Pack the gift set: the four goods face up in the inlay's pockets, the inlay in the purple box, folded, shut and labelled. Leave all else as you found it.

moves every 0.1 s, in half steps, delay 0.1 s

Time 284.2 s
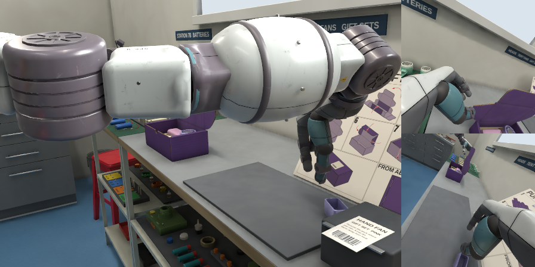C516 R555574422498600501491499600023t521528653i522588655m509554593e457517363 L464551594547558433418500442030t522467653i530417655m506417654e303511629

R552504450
R523502482498502498500
hold
hold
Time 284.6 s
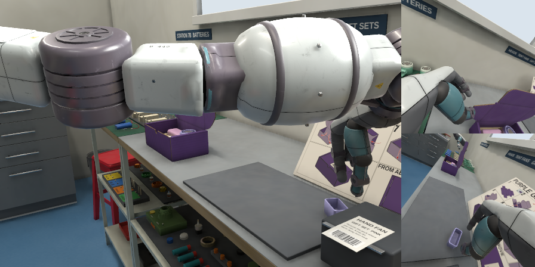C516 R566576411499600501495499600023t521528653i522588655m509554593e462516373 L464551594547558433418500442030t522467653i530417655m506417654e303511629

hold
hold
hold
hold
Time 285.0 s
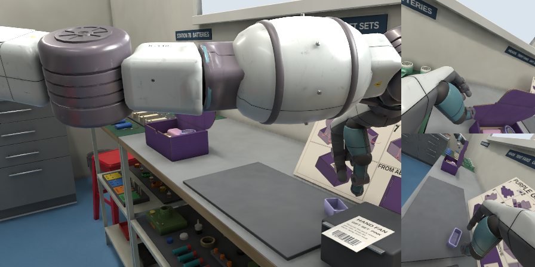C516 R566576411500600500495500600023t521528653i522588655m509554593e462516373 L464551594547558433418500442030t522467653i530417655m506417654e303511629

hold
R486512501e488502473
R472526500
R470536499
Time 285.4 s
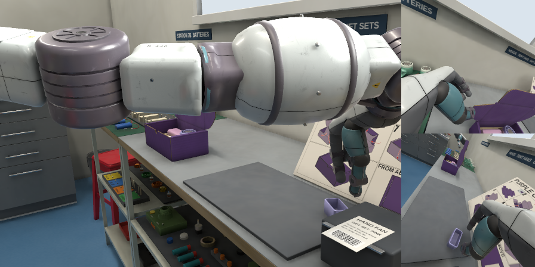C516 R564578411500600499495501600023t521528653i522588655m509554593e460517368 L464552594547558433418500442030t522467653i530417655m506417654e303511629

R478532500
R490528501
R496524500
R500516502
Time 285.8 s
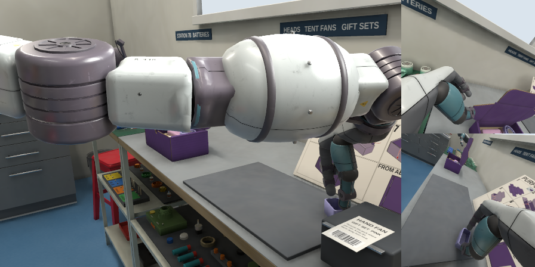C516 R561584411500600500495500600023t521528653i522588655m509554593e458520365 L464551594547558433418500442030t522467653i530417655m506417654e303511629

hold
Ri500501500
hold
Ri499502500
Rt500504500i500496500
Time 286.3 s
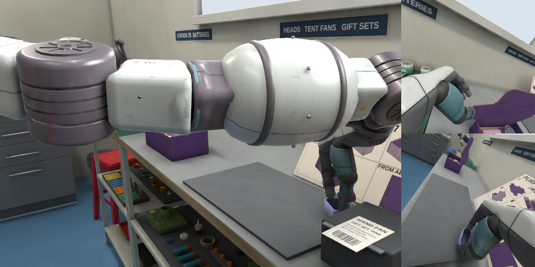C516 R561584411500600500495500600023t521528653i522587655m509554593e458520365 L464551594547558433418500442030t522467653i530417655m506417654e303511629

Rt500505500
Ri500495500
Rt500504500i500495500
Rt500504500i500495500
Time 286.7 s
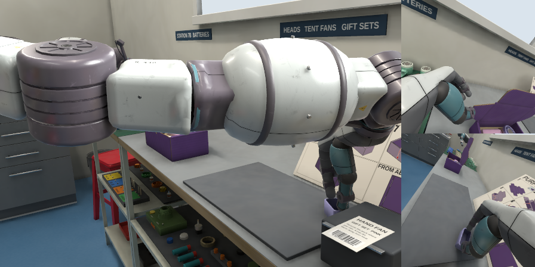C516 R561584411500600500495500600017t521532653i523584655m509554593e458520365 L464551594547558433418500442030t522467653i530417655m506417654e303511629

Rt500499500i501494500
Rt500501500i500498500
Rt501508498i501491498m500500498
Rt501516496i502485495m500499496
Rt502521495i503481494
Rm500500496
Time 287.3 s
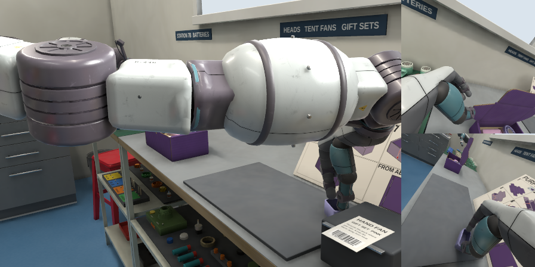C516 R561584411500600500495500600016t521532653i523582655m509554590e458520365 L464551594547558433418500442030t522467653i530417655m506417654e303511629

Rm500500496
Rm500500496
Rm500500496
hold
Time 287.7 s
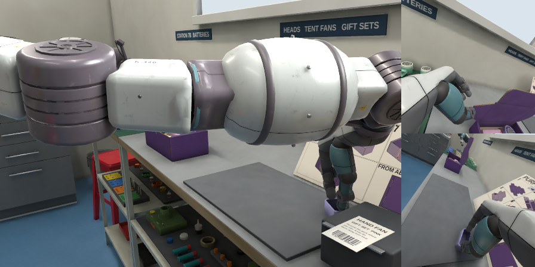C516 R561584411500600500495500600016t521532654i523582655m509554585e458520365 L464551594547558433418500442030t522467653i530417655m506417654e303511629

R502502498m500500496
R502482498
R500458500m500500496
R496440504
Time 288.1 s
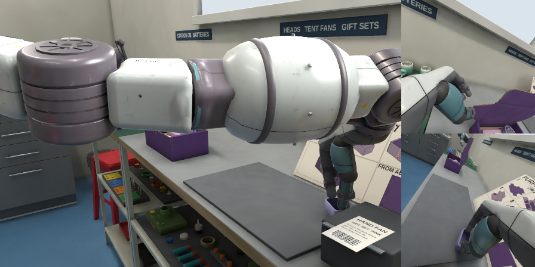C516 R561582411500600500495500600016t521532654i523582655m509554582e458520365 L464551594547558433418500442030t522467653i530417655m506417654e303511630

R489440511500498500500
R469454533500494500500m500502499e490480473
R449470556500492502500e483486463
R432484574498488502500
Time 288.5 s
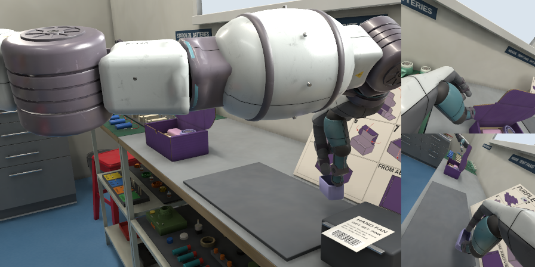C516 R556571417500600500492500600017t521532654i523582655m509555579e456515359 L464551594547558433418500442030t522467653i530417655m506417654e303511629

R424488581498488504500
R421488585500488504500
R421488585500488504500e491500485
R421488587502486504500e495498492
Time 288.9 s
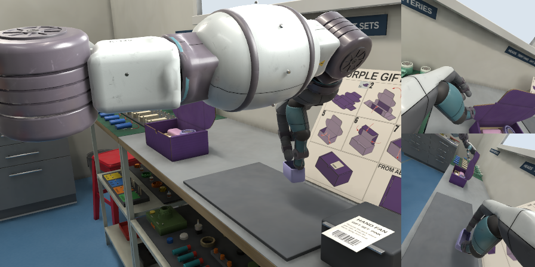C516 R542569431499600498485502599017t521532654i523582655m509556579e454516355 L464551594547558433418500442030t522467653i530417655m506417654e303511630

R421486587502486504500e500498498
R421490587500486504500e502502504
R423488587500488504500e505504510
R423488587500488504500e507502513
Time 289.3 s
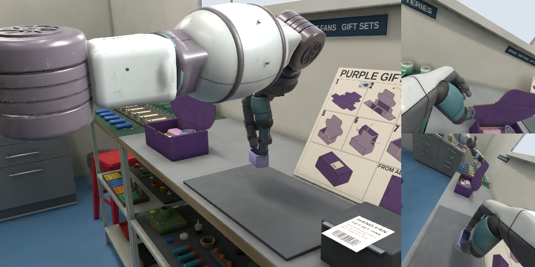C516 R527566449497600498476502597017t521532654i523582655m509556579e453515354 L464551594547558433418500442030t522467653i530417655m506417654e303511630

R421488585500488504500e509504517
R421488585500486504500e514504525
R423488585500486504500e514506529
R423488585500488504500e517504533
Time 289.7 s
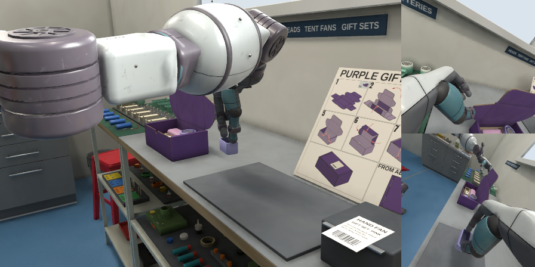C516 R511563466496600497468501595017t521532654i523582655m509556579e455516357 L464551594547558433418500442030t522467653i530417655m506417654e303511630

R423490587500488504500e517504535
R427490588500490504500
R431490592500490504500
R438494596500492502500
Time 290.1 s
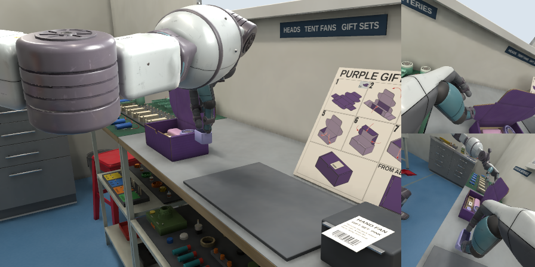C516 R497561484494600496460501592017t521532654i523582655m509556579e459517365 L464551594547558433418500442030t522467653i530417655m506417654e303511629

R442496599500494502500e523506562
R446498601e524504568
R448498603502496502500e522506572
R451502604e520508577
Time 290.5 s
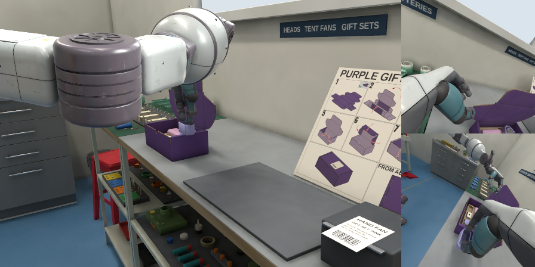C516 R484561506493600496457501590017t521532654i523582655m509556579e465519382 L464551594547558433418500442030t522467653i530417655m506417654e303511630

R453500604e519506581
R451500604500498500500e517504587
R449500605e513506587
R451500604500496500500e512502593
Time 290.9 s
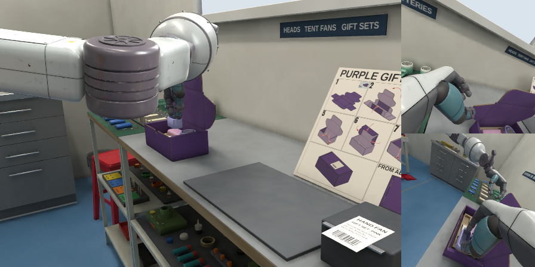C516 R474561527492600496455501589017t521532654i523582655m509556579e469519399 L464551594547558433418500442030t522467653i530417655m506417654e303511629

R451500604e508502592
R450502602e504502594
R454504598502498500500e499502588
R466518571
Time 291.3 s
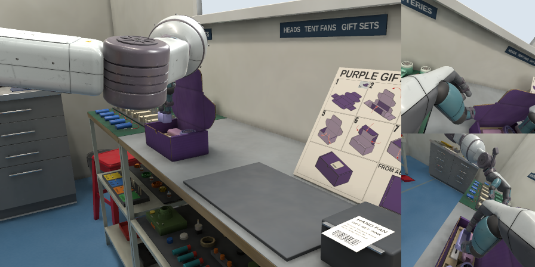C516 R465561548492600495453501588017t521532654i523582655m509556579e470520418 L464551594547558433418500442030t522467653i530417655m506417654e303511629

R481532538
R493528511
R500512502
hold
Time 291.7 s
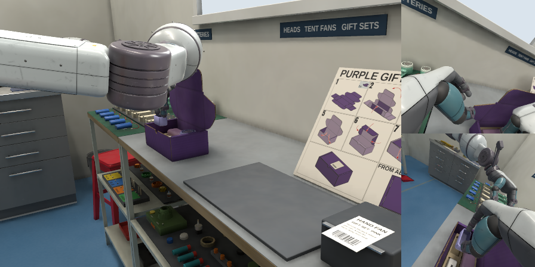C516 R462566553492600495453500588017t521532654i523582655m509556579e470522423 L464551594547558433418500442030t522467653i530417655m506417654e303511630

hold
hold
hold
hold
hold
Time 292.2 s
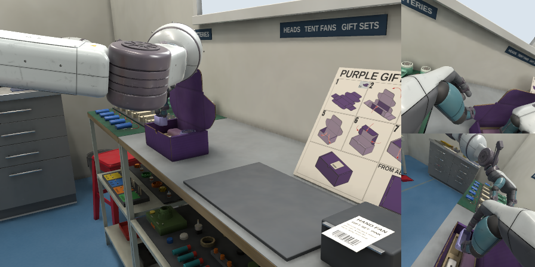C516 R462566554492600496453500588017t521532654i523582655m509556579e470522423 L464551594547558433418500442030t522467653i530417655m506417654e303511630

R500518498502500498500
R498536498503500494500
R498548498505500494500
R498542500505502494500
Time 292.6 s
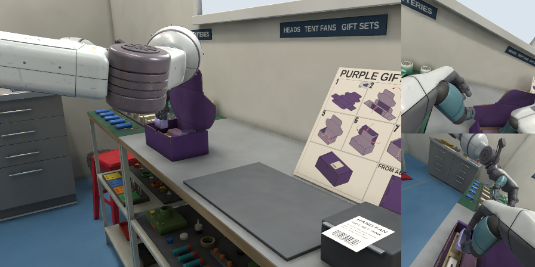C516 R462570553495600497453500588017t521532654i523582655m509556579e469525421 L464551594547558433418500442030t522467653i530417655m506417654e303511629

R500528500504502496500
hold
hold
hold
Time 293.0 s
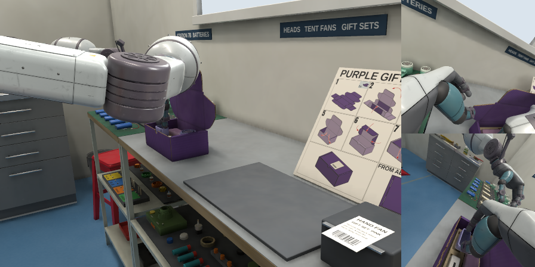C516 R462575553497600499454499589017t521532654i523582655m509556579e469527420 L464551594547558433418500442030t522467653i530417655m506417654e303511629

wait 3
R498500494510498495500
R495500490519498492500e498510456
R493502487525498490500
R493502489523498492500
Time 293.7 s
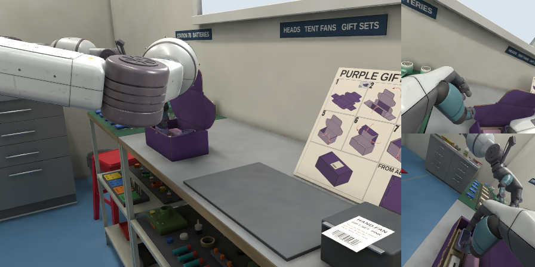C516 R462575553502599510453492588017t521532654i523582655m509556579e468529414 L464551594547558433418500442030t522467653i530417655m506417654e303511630

R493510493516498495500
R498514496
R498512494502500500500
R497506490498500502500
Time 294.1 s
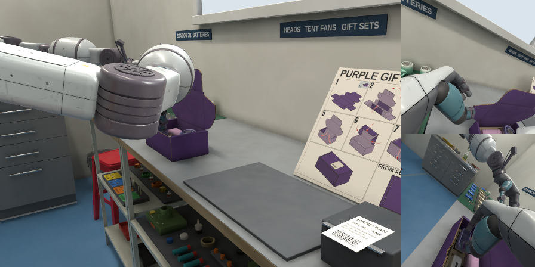C516 R461577552504598517452487587017t521532654i523582655m509556579e467532409 L464551594547558433418500442030t522467653i530417655m506417654e303511629

R502502496491500507500
R505504508481500512500
R507506517473500514500
R508508519473500512500
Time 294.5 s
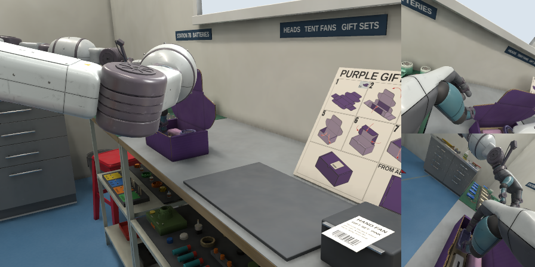C516 R461578551499600509452492587017t521532654i523582655m509556579e467531412 L464551593547558433418500442030t522467653i530417655m506417654e303511629

R507510513483500507500
R505512508492500503500
R502508502
hold
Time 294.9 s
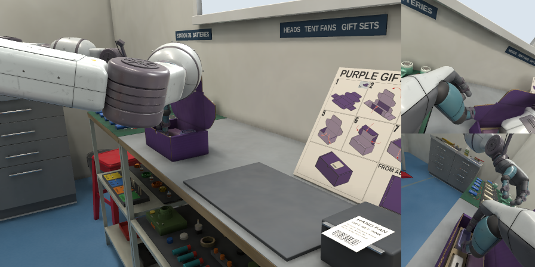C516 R462580553494600498452499588017t521532654i523582655m509556579e468530421 L464551594547558433418500442030t522467653i530417655m506417654e303511630

R500502500
hold
hold
hold
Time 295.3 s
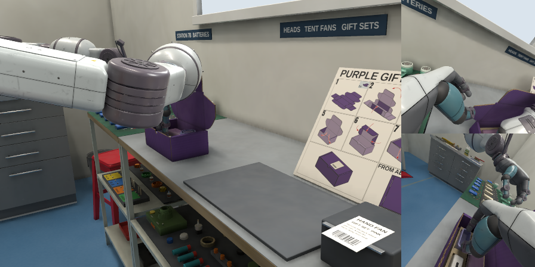C516 R462580553494600498452499588017t521532654i523582655m509556579e468530421 L464551594547558433418500442030t522467653i530417655m506417654e303511629

hold
Rt502515496i502487496m500499503
Rt501505499i500497499m500500507
Rt500498500i499504500m500497511
Rt500497500i499505500m500499507
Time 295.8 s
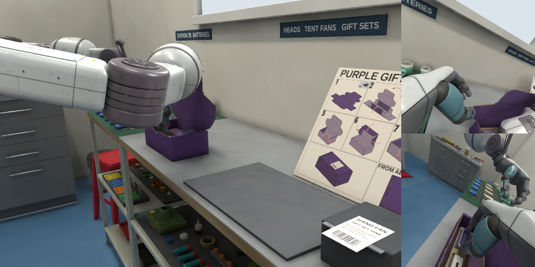C516 R462580553494600498452499588017t521532653i523583655m509555586e468530421 L464551594547558433418500442030t522467653i530417655m506417654e303511629

Rt500496500m500500503
Rt501498500m500500503
Rt500499500m500500503
hold
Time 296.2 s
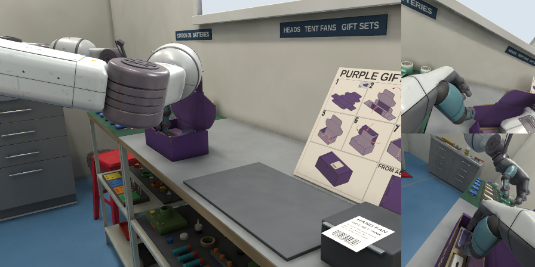C516 R462580553494600498452499588021t521529653i522587655m509554590e468530421 L464551594547558433418500442030t522467653i530417655m506417654e303511629

Ri500499500m499501502
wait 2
R500476500e504484502
R500454500e508472501
R500438500e508466501
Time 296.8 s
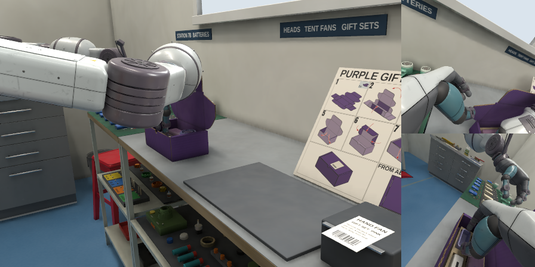C516 R462577553494600498452499588022t521529654i522587655m508554593e469527421 L464551594547558433418500442030t522467653i530417655m506417654e303511629

R498446500e506474501
R500462500
hold
hold
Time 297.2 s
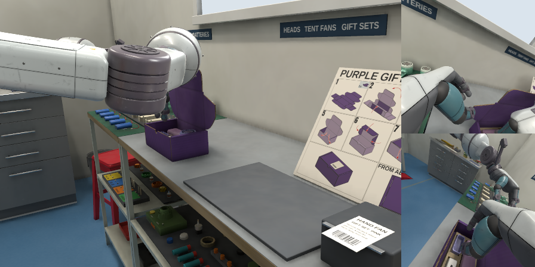C516 R462568553494600498452499588022t521529654i522587655m508554593e469524421 L464551594547558433418500442030t522467653i530417655m506417654e303511630

hold
hold
Rt500499500i500502500m500500501
Rt500490502i501513502m500501514
Rt500475502i500527502m499512538
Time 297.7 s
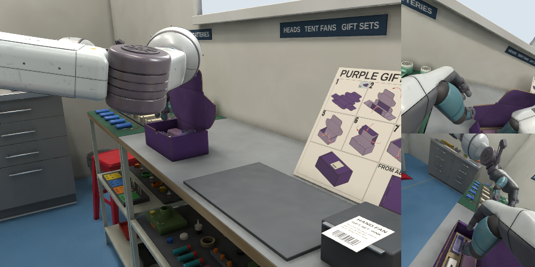C516 R462568553494600498452499588022t521529654i522587655m508554593e469524421 L464551594547558433418500442030t522467653i530417655m506417654e303511630

Rt501468500i504532500m498547556
Rt501468497i504525497m497572546
Rt500479496i507517496m499563523
hold
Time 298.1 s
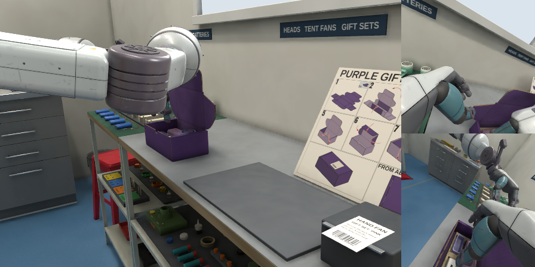C516 R462568553494600498452499588102t522493654i526622655m506608654e469524421 L464551594547558433418500442030t522467653i530417655m506417654e303511630

Rm500512500
Rm500504500
R505498490500506502500t500507501i500493501m500496500 L500500500500498500500
R517494464499518508500t500511501i500489501m500491500 L498500502
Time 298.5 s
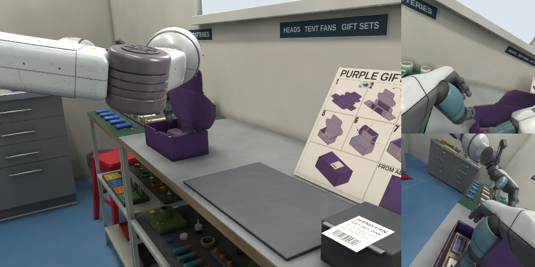C516 R462568553494600498452499588119t521487652i530629653m506630655e469524421 L464551594547558433418500442030t522467653i530417655m506417654e303511630

R529492441497530512500t500513501i500487501m500488500 L496500502500498500500
R534490429497536514500t500512500i500489500m500488500e499494412
R532488429499538514500t500511500i500490500m500489500e496490408
R532488429499538514500t500511500i500490500m500489500
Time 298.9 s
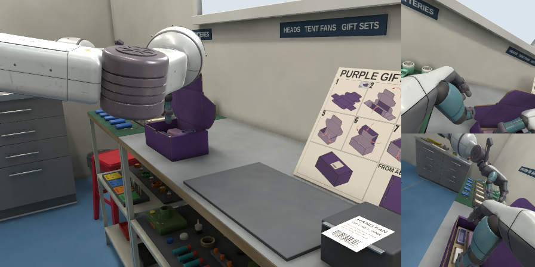C516 R467567542486599499472497596092t521502653i530614654m506616654e469523404 L464551594548558434419500441030t522467653i530417655m506417654e302511629

R532492429497538514500t500511500i500489500m500489500 L500500502
R534490429497538514500t500512500i500489500m500489500
R532490429497536514500t500511500i500489500m500489500
R532490429499536514500t500510500i500489500m500489500e483482419
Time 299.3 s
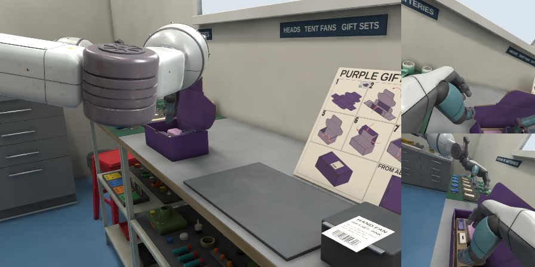C516 R473564528476597503498497600065t521516653i530600654m506602655e466522387 L464551594548558434419500441030t522467653i530417655m506417654e302511630

R533490433499536514500t500509500i500489500m500488500e479484419
R533488437499536514500t500509500i500488500m500488500e478486426
R529490441501534516500t500509500i500495500m500490500e476492432
R530490447505534516500t500507500i500495500m500495500
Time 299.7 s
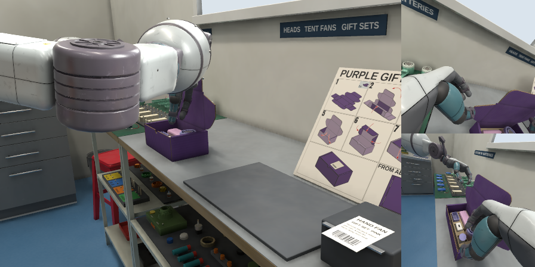C516 R478562516469595509521498598043t521525653i530588655m506590655e463519375 L464551594548558434419500441030t522467653i530417655m506417654e302511629

R530490453507534517500t500502500m500497500
R529488461510534519500t500499500i500499500m500499500
R529488465512532519500t500503499i500497499m500497499
R528488470514532519500t500499500i500499500m500499500
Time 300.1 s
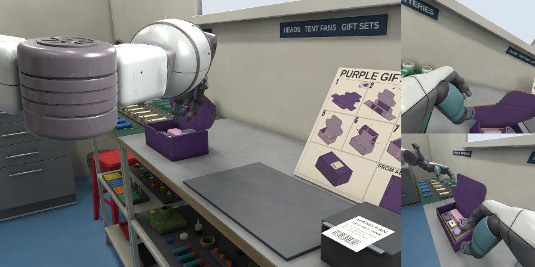C516 R484560507461590521543497590033t521531653i530584655m506584655e457519363 L464551594548558434419500441030t522467653i530417655m506417654e302511629

R528490470514532519500t500501500
R527490468514532519500t500505500i500497500m500499500
R527488468515532517500t501511498i500494499m500497499
R526488470515532517500t500501500i500501500m500501500
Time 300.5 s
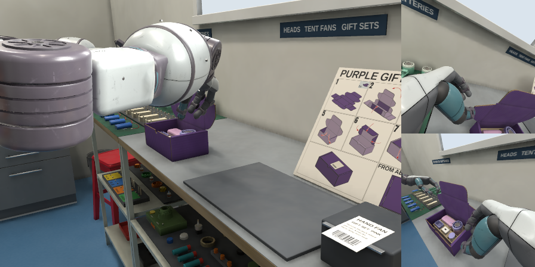C516 R490557501457580541565496576028t521534653i530581654m506582654e450519351 L464551594548558434419500441030t522467653i530417655m506417654e302511629

R528488472514532519500e477486462
R530490477514532519500
R535492491515532517500
R543492512515534513500
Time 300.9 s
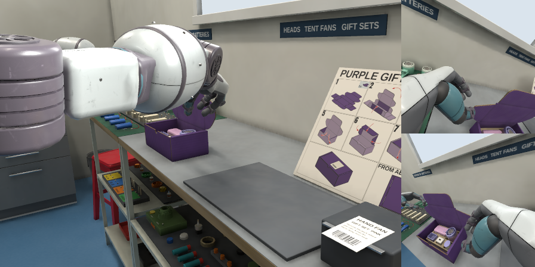C516 R495554496458571556579498562029t521534653i530583654m506583654e447517346 L464551594548558434419500441030t522467653i530417655m506417654e302511629

R555492536515534511500
R565494555517534511500
R559498557515530509500
R535500537508518503500
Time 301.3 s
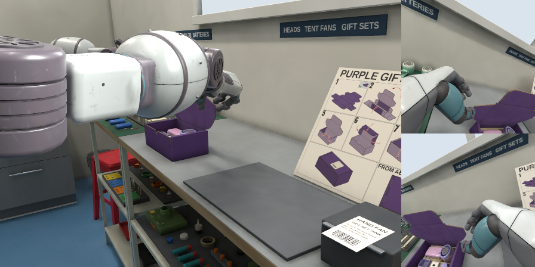C516 R506552502467561572591500542030t521533653i530583654m506584654e449519348 L464551594548558434419500441030t522467653i530417655m506417654e302511629

R513498513
hold
hold
hold
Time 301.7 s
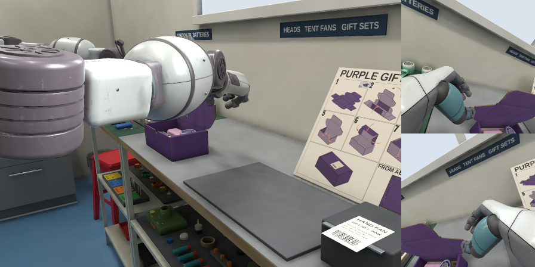C516 R510552507471558577594500535030t521533653i530583654m506584654e451520352 L464551594548558434419500441030t522467653i530417655m506417654e302511630

hold
hold
hold
hold
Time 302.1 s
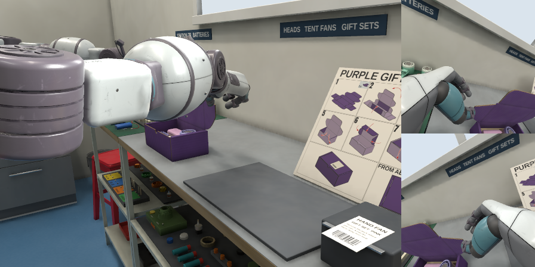C516 R510552507472558577594500535030t521533653i530583654m506584654e451520352 L464551594548558434419500441030t522467653i530417655m506417654e302511630

R488512519e507500511 L512512479500502500500
R475522538 L524522456500506500500
R466530551500498500500 L535530441500508500500e546512498
R470528547500496500500 L534526447500506500500e546512496
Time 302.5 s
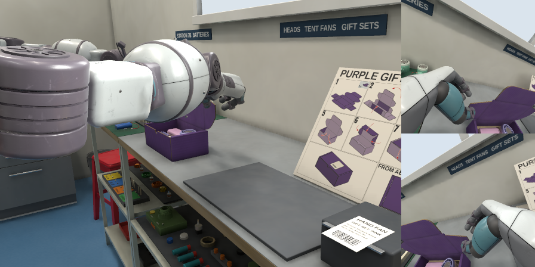C516 R507555513471558576594500535030t521533653i530583654m506584654e452522355 L468555587546558432417500444030t522467653i530417655m506417654e308513629

R479518532 L521516464e528508498
hold
hold
hold
